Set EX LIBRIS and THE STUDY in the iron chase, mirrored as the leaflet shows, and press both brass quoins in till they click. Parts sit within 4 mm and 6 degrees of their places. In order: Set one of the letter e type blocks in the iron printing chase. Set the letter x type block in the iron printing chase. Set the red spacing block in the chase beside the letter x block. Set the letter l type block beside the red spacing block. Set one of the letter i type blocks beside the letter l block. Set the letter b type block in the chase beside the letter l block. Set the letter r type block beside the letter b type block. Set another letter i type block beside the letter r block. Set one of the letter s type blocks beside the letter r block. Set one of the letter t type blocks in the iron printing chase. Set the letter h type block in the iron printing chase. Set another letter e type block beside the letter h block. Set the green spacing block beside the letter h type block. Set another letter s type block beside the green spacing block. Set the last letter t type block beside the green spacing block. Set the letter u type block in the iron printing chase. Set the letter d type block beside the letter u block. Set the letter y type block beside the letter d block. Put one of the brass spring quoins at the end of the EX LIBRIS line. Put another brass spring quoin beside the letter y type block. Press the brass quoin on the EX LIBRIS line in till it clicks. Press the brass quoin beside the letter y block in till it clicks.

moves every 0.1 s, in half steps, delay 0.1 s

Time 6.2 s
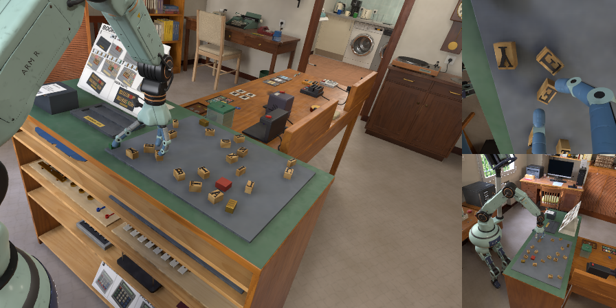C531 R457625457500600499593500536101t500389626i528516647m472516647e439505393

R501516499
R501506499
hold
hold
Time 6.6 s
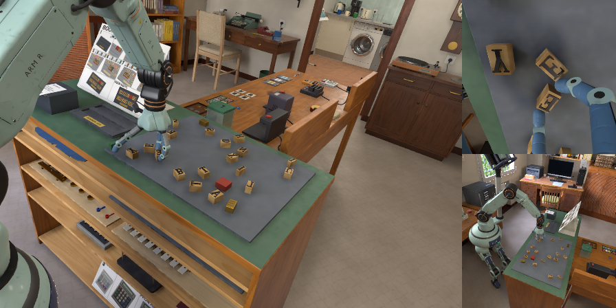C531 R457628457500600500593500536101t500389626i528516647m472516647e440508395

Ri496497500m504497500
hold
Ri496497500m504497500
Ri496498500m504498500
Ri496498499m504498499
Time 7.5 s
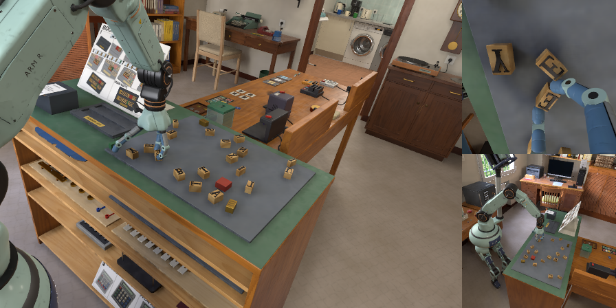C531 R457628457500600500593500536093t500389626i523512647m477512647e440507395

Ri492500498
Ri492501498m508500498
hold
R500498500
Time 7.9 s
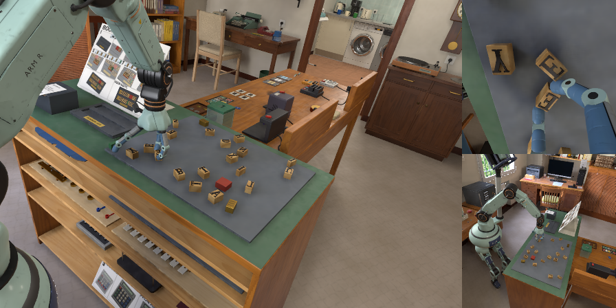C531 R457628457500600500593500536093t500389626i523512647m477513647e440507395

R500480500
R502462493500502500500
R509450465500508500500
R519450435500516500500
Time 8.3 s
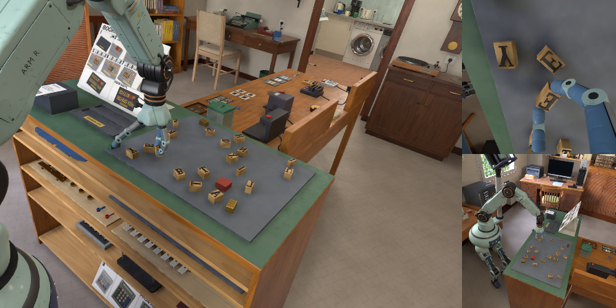C531 R457622455500600500594500534093t500389626i523513647m477513647e439505393

R528464405499524499500
R533484387499532499500
R534496382499538499500
R534500382497542500500
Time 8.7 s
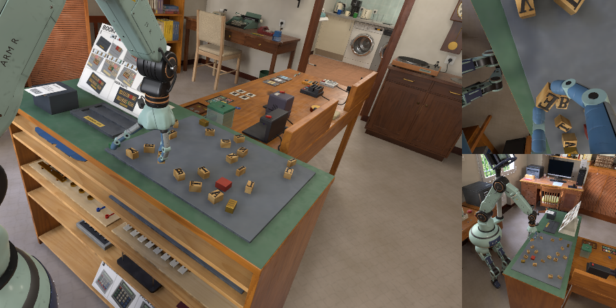C531 R464616434501600500599499515093t500389626i523513647m477513647e439494378

R534500382496546498500
R534498382497548497500
R534498382497550497500
R534500379497554497500
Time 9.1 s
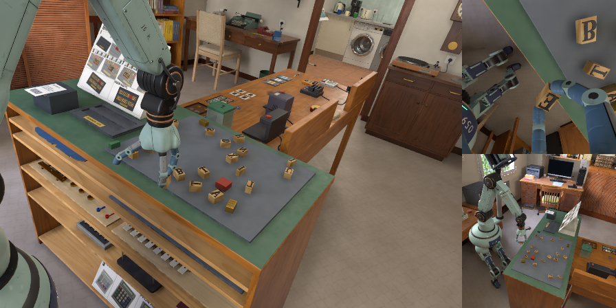C531 R471616407502600499598498479093t500389626i523513647m477513647e439487364

R534500379497556497500
R535500380497556497500
R537500379496558496500
R537500379496560496500
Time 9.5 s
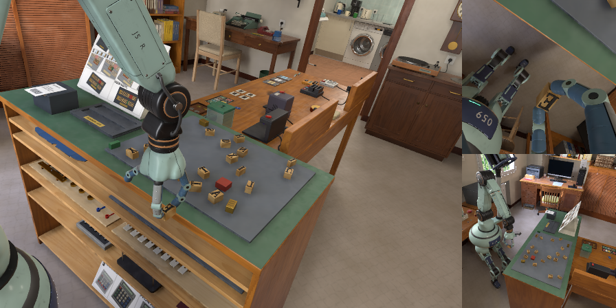C531 R479616381502600498580497441093t500389626i523513647m477513647e437483352

R535500380498562494500
R535500380498562494500
R535498380498560494500
R535500380498560494500
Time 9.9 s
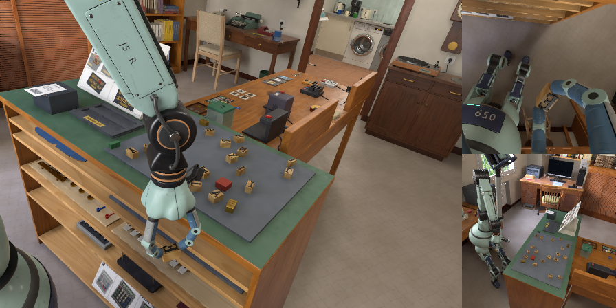C531 R486616354504600496545495411093t500389626i523513647m477513647e436482345

R537500379498562494500
R537500379498560494500
R538500378498558494500
R538500378498556494500
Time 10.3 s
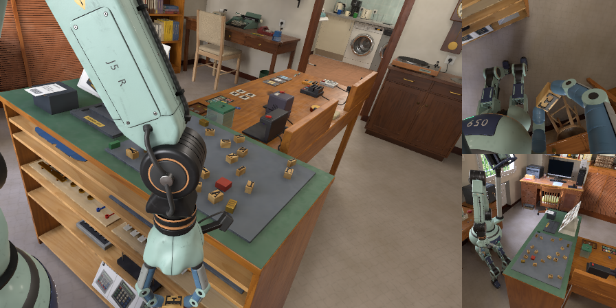C531 R494616328505600495500495400093t500389626i523513647m477513647e440482340

R537500379499554496500
R537500376500552494500
R537500379499550493500
R537500379498548494500
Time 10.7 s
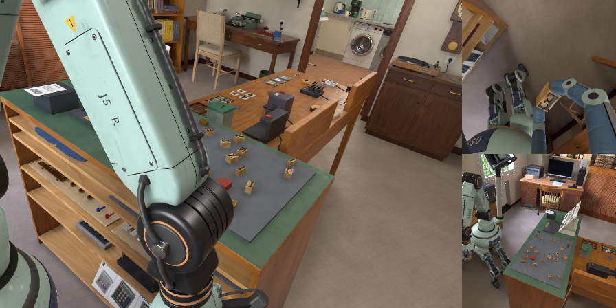C531 R502616301507600494461497408093t500389626i523513647m477513647e448485331

R537502379499542496500
R537502379499540496500
R535500383499536496500
R533500393499528496500
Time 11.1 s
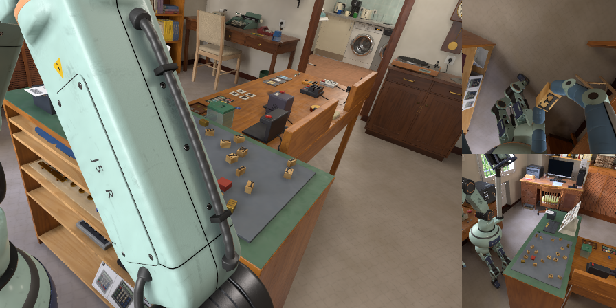C531 R509616275507599492433499425093t500389626i523513647m477513647e457490319

R526502418497520497500
R517502444499512499500
R509500474499506499500
hold
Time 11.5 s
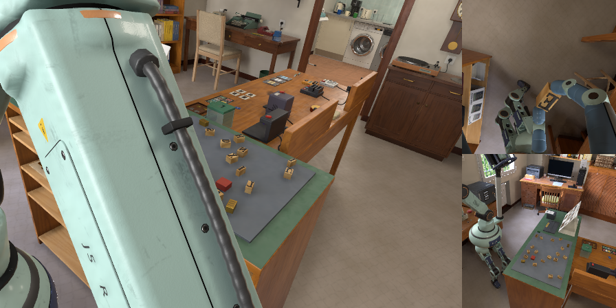C531 R514616259508599491424500435093t500389626i523513647m477513647e461495309

hold
hold
hold
B500500501
B500500505
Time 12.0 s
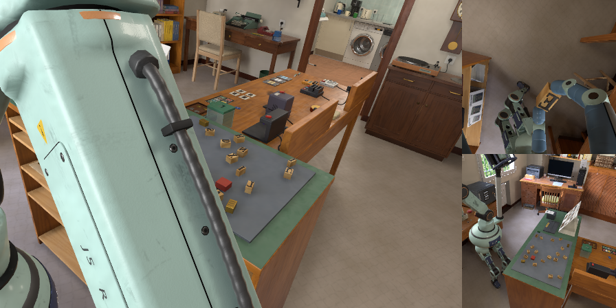C531 R514616259508599491424500435093t500389626i523513647m477513647e462495308

B501500511
B501501518
B501501523
B501501529
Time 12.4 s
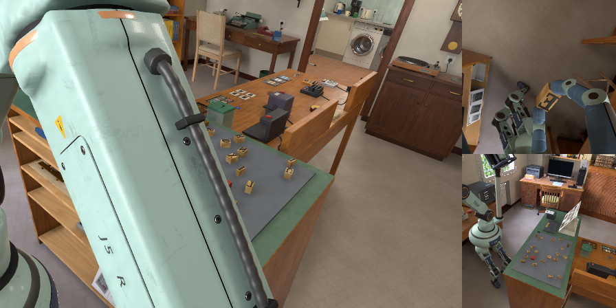C531 R517616262508599491426500433093t500389626i523513647m477513647e463495310

B502501534
B502502539
B502502544
B502502550
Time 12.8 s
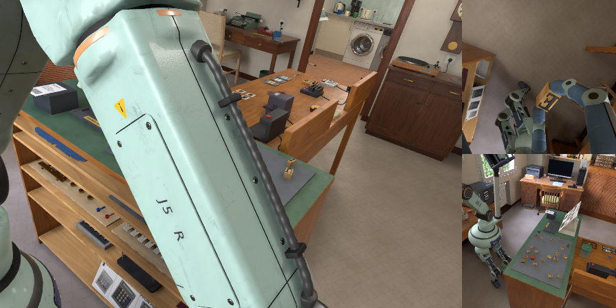C531 R524616274509599492433500426093t500389626i523513647m477513647e465495316

B503502554
B503502559
B503502563
B503502567
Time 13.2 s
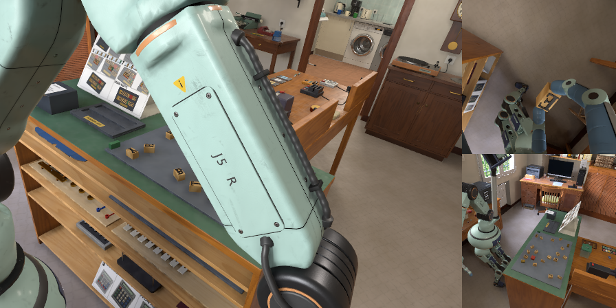C531 R533616293511599493446500416093t500389626i523513647m477513647e468495325

B503503569
B504503573
B504503577
B504503579
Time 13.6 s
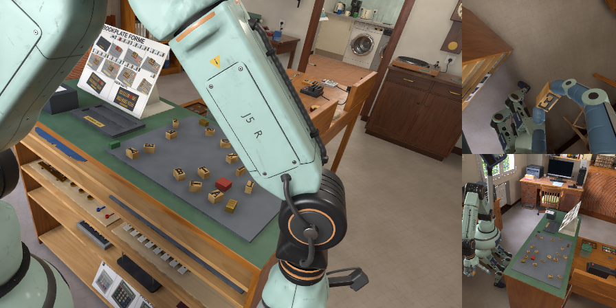C531 R539616317512599495463500407093t500389626i523513647m477513647e470495338

B504503580
B504503581
B504503583
B504503583
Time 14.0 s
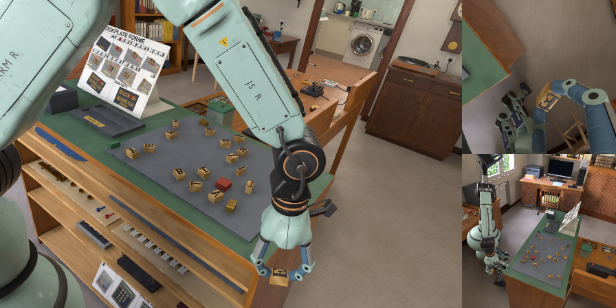C531 R540616354512599499490500401093t500389626i523513647m477513647e468495353

B504504583
B504504584
B504503584
B504503582
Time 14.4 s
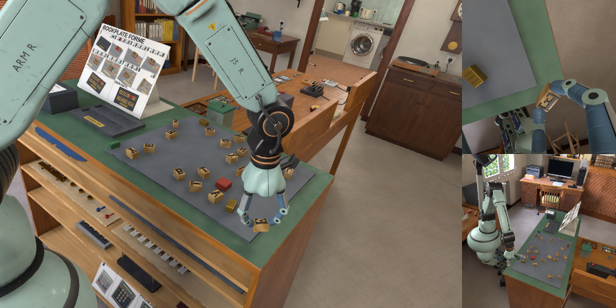C531 R531616387512599502516500401093t500389626i523513647m477513647e462495368

B504503581
B503503580
B503503579
B504503575
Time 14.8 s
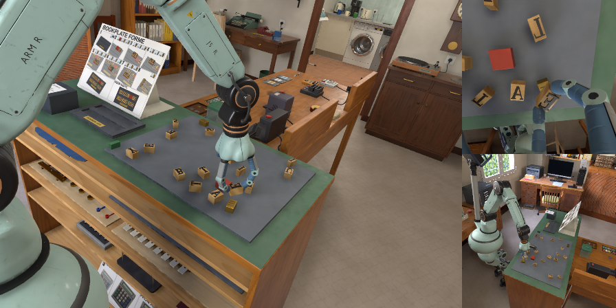C531 R516616416511599505540500408093t500389626i523513647m477513647e453495381

B504503573
B503503569
B503503566
B503502562
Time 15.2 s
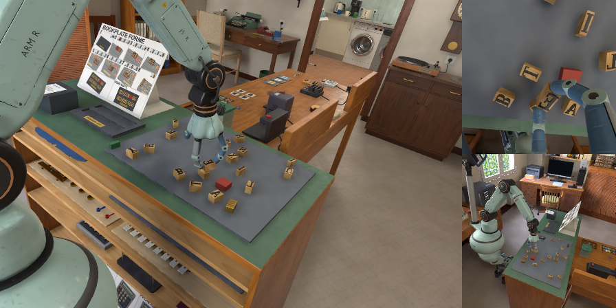C531 R498616436510599507557500418093t500389626i523513647m477513647e442495389

B503502558
B503502553
B502502549
B502502544
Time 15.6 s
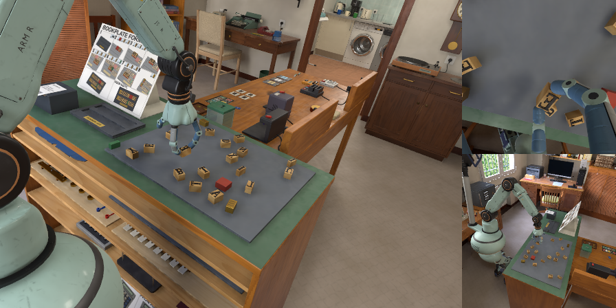C531 R476616452509599509573500431093t500389626i523513647m477513647e433495395

B502501539
B502501533
B501501527
B501501521
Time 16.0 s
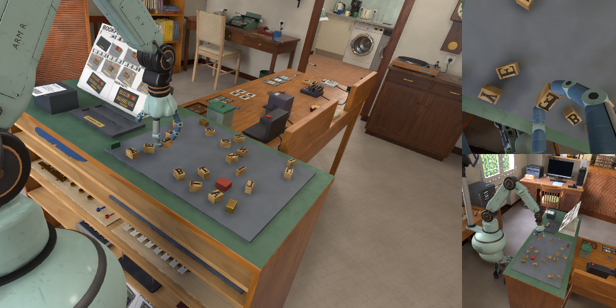C531 R462616460507599510581500441093t500389626i523513647m477513647e426495397

B501501516
B500500510
B500500504
B506498501
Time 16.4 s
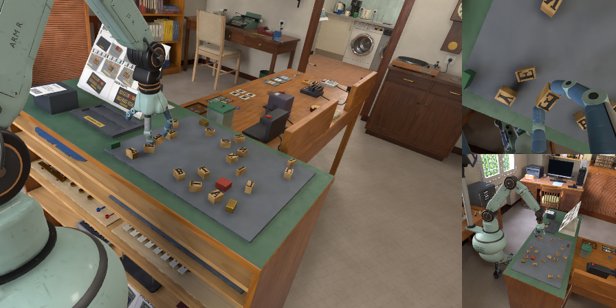C531 R455616462507599510583500445093t500389626i523513647m477513647e423495398

B517494500
B530490499
B542486499
B551483500
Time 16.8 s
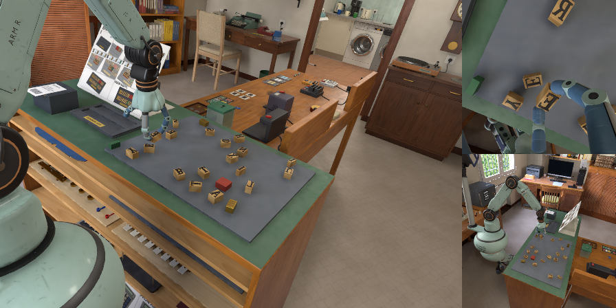C531 R453615466507599511584501445093t500389626i523513647m477513647e418495404

B555482500
B557481500
B556481500
B551483499
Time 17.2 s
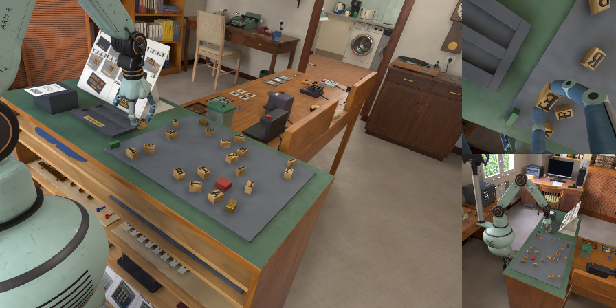C531 R438616485507599510583500445093t500389626i523513647m477513647e403495424

B544486499
B535489500
B523492500
B510496500
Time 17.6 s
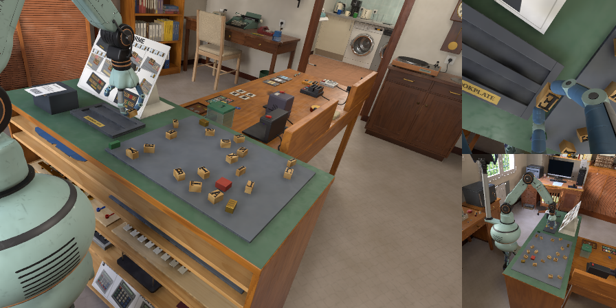C531 R424616504507599510583500445093t500389626i523513647m477513647e390495441

hold
hold
hold
hold
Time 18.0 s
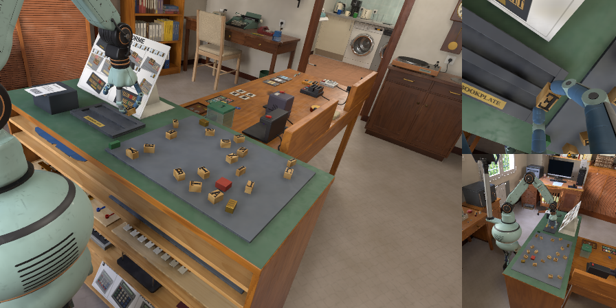C531 R422616507507599510583500445093t500389626i523513647m477513647e389495443

hold
hold
hold
R503512503
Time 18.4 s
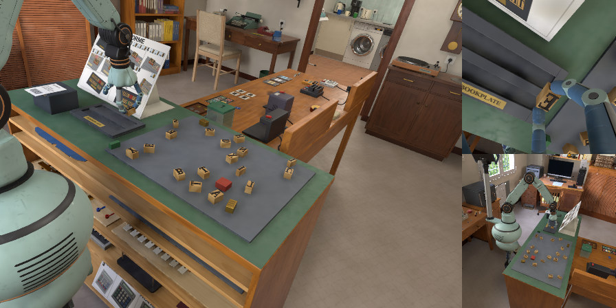C531 R422616507507599510583500445093t500389626i523513647m477513647e389495443

R504522507
R504526507501498501500
R503520503
R503512500
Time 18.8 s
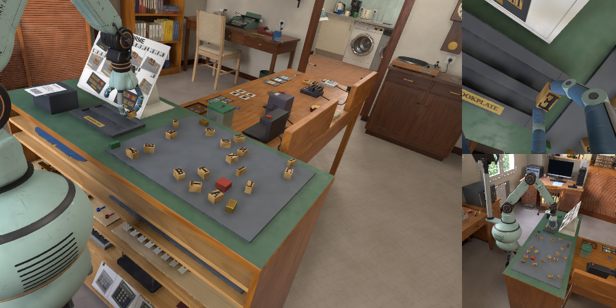C531 R422620508506599511584501445093t500389626i523513647m477513647e390497445

R500504500
hold
hold
R501510499
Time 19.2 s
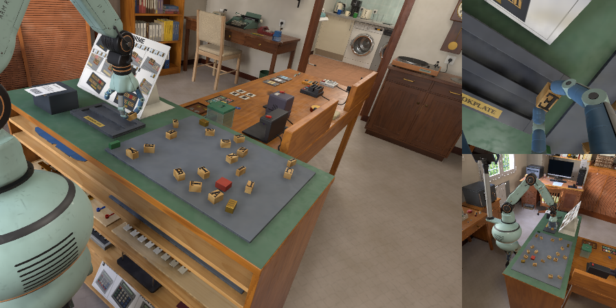C531 R423621508506599511584501446093t500389626i523513647m477513647e391498446

R501522499
R500524500
R499520499
R497514497
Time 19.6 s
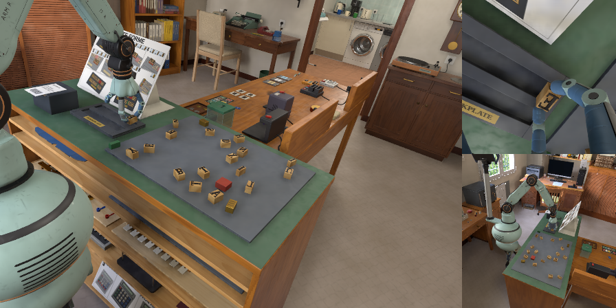C531 R423625508506599511584501446093t500389626i523513647m477513647e391500448

R497506497499500499500
R503504500491500505500
R505506503485500510500
R507508505487500509500
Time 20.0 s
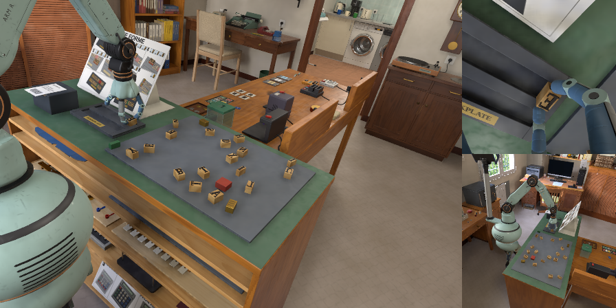C531 R423627508505600508584500446094t500389626i523514647m478513647e392501450

R504506502491500505500
hold
hold
R501500501
hold
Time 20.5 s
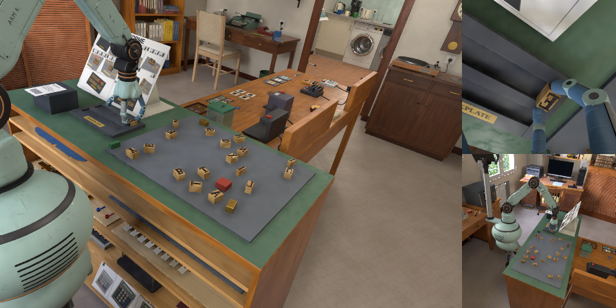C531 R423628508500600501584500446094t500389626i523514647m477513647e395504452

hold
hold
Ri504502500m496502500
Ri503502500m497502500
Ri503502499m497502499
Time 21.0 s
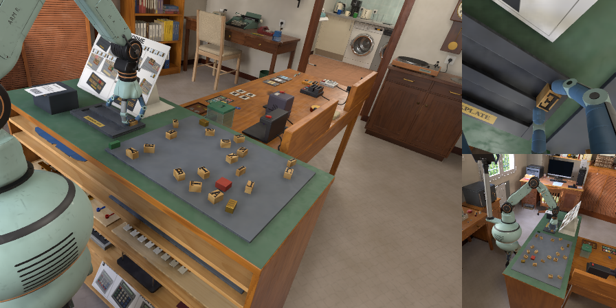C531 R424628508500600501584500446096t500389626i525515647m476514647e395504453

Ri503501500m497502500
Ri502501500m498501500
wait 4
R500482500
R506462498
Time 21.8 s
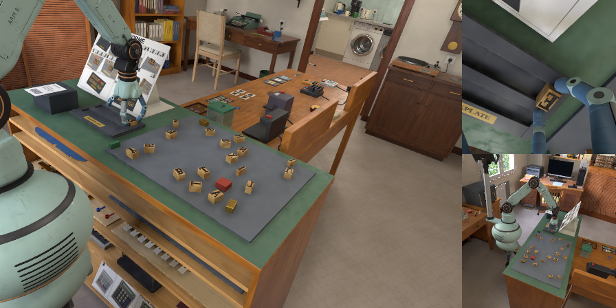C531 R424628508500600501584500446101t500389626i528516647m473516647e395504453

R531452486499502501500
R560452474499504501500
R588466464500506500500
R606484457500508500500
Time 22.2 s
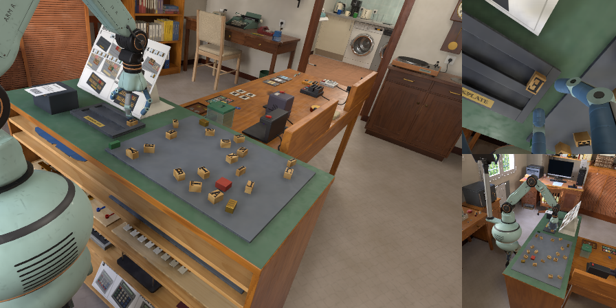C531 R428620506500600501583501445101t500389626i528516647m473516647e396500447

R612496454499508501500
R612500454499508499500
R613502453499510499500
R612500454499512499500
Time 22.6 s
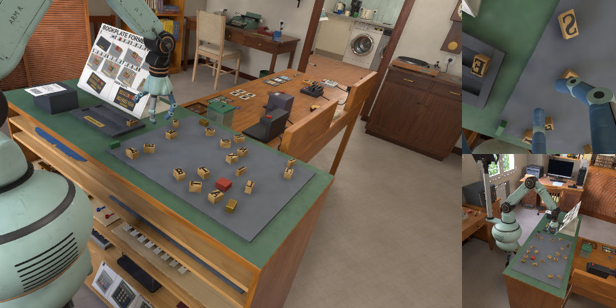C531 R451616496499600501580501440101t500389626i528516647m473516647e409501443

R612500454499512499500
R612502454499510499500
R612502454499510499500
R610500453499510499500
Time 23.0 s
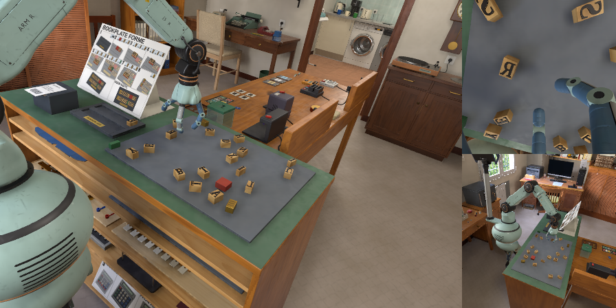C531 R479616485499600501574501433101t500389626i528516647m473516647e423506440

R610500453500510497500
R612502454500510497500
R607506455499506499500
R596512460500504500500
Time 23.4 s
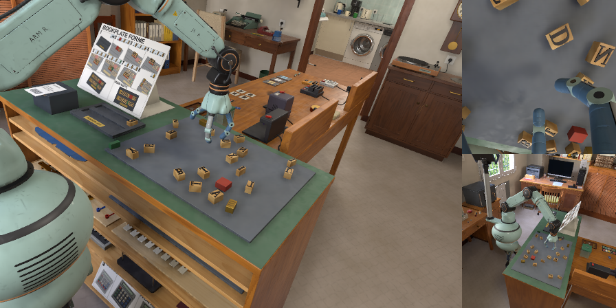C531 R504616474500600500569500427101t500389626i528516647m473516647e438514435

R564522475
R532526488500502497500
R510516496
hold
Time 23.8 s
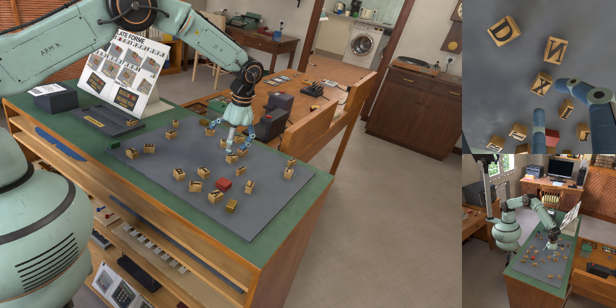C531 R519620468499600500567501426101t500389626i528516647m473516647e448524433

hold
hold
R490516506500498500500
R482532513
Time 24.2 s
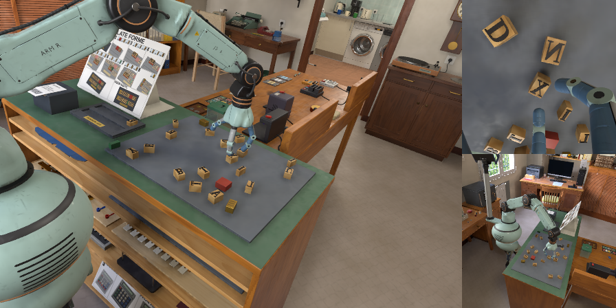C531 R519622468500600500567500426101t500389626i528516647m473516647e448524433

R487534512
R494528505
R499516501
hold
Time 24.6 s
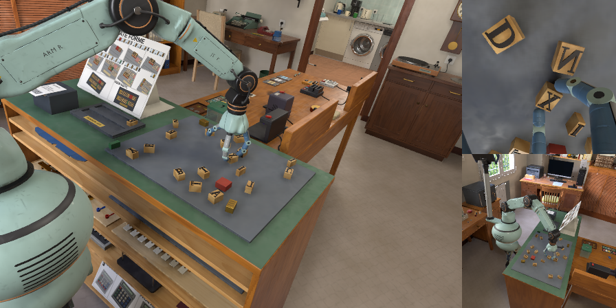C531 R517628470500600500567500426101t500389626i528516647m473516647e448526435

R500500500
hold
Ri496497500m504498500
hold
Ri496497500m504498500
Ri496498499m503498499
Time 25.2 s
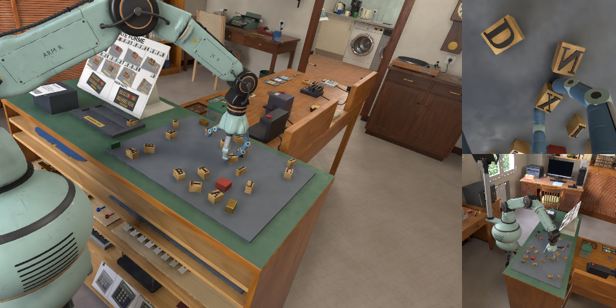C531 R517629470500600500567500426096t500389626i525514647m476514647e448526435

Ri495498499m504497499
Ri494498499m506497499
Ri493498498
Ri492498498m507499498
